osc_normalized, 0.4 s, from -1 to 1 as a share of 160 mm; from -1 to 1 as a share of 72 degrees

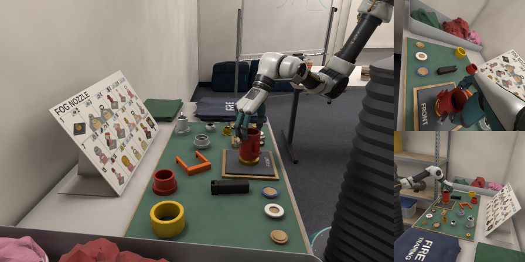R 488 -306 131, 0 1 -100, 100 2 0, 54, tips 14 12 124, 24 81 125, 7 82 125, -10 43 56, -22 42 51. Base. Camera 1085 191 490, -55 -72 -42, -79 62 -2

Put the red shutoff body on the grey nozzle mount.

[0.004, -0.005, -0.007, 0.000, -0.004, -0.610, 0.18, 0.002, 0.007, 0.000, 0.000, 0.000, 0.000, -0.006, -0.001, 0.000, 0.000, 0.000, 0.000, 0.000, 0.000, 0.000, 0.000, 0.000, 0.000]
